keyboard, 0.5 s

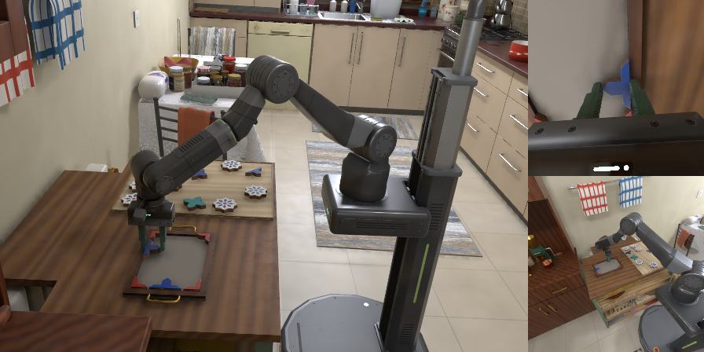R -251 755 1091, 0 100 1, -100 0 1, 38. Base. Camera 787, 2 44 90, 100 -5 0

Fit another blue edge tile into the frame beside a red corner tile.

> a1 f3 z10
